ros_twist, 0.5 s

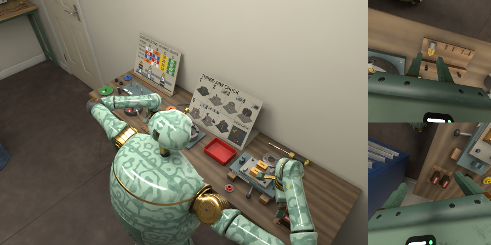R 321 -376 215, 0 0 -100, 80 59 0, 110. L 360 393 61, 0 -1 -100, -2 100 -1, 34. Base. Camera -302 -519 1212, 49 51 -71, 70 -72 -3

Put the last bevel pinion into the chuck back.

right_twist: {linear: {x: 0.000, y: 0.000, z: 0.000}, angular: {x: 0.00, y: 0.00, z: 0.00}}
right_gripper: {position: 0.110}
left_twist: {linear: {x: -0.001, y: 0.001, z: -0.009}, angular: {x: 0.00, y: 0.00, z: -0.01}}
left_gripper: {position: 0.034}
cmd_vel: {linear: {x: 0.000, y: 0.000}, angular: {z: 0.000}}
